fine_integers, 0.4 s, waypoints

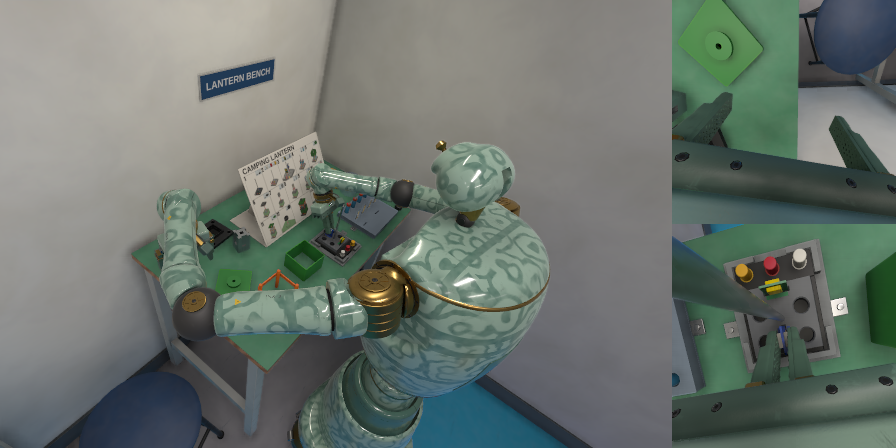R 493 -85 59, -41 -10 -91, -27 96 1, 10. L 522 417 146, 0 -1 -100, 0 100 -1, 110. Base. Camera -92 611 923, 46 -57 -67, -63 -75 20
49329,-8539,5858,3659,-26868,665,996,52198,41745,14597,33,31370,-96,11000,0,0,0

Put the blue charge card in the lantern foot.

49314,-8588,4042,3662,-26879,681,0,52211,41735,14588,34,31371,-96,11000,1,-11,0
